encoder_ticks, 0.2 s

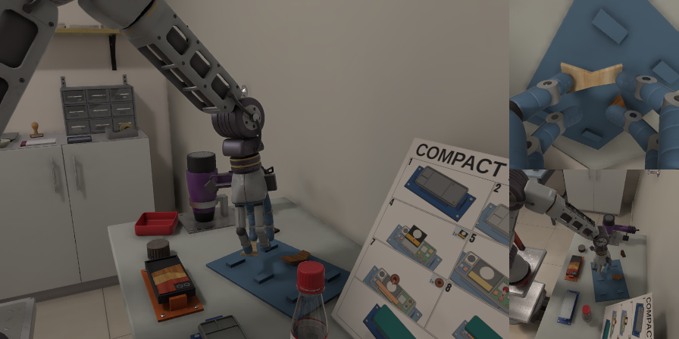R joints -13 25 110 -10 40 -35, 808 96 74, 12 -9 -99, 56 83 0, 41, tips 18 -28 146, 18 29 147, -18 20 145, -18 -21 145. Torso joints 405. Base. Camera 498 -600 436, 38 88 -27, 92 -40 -1
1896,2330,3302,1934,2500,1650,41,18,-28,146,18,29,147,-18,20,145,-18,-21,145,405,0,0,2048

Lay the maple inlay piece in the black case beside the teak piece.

1867,2290,3370,1916,2507,1909,26,18,-22,145,18,20,145,-18,19,145,-18,-21,145,405,0,0,2048
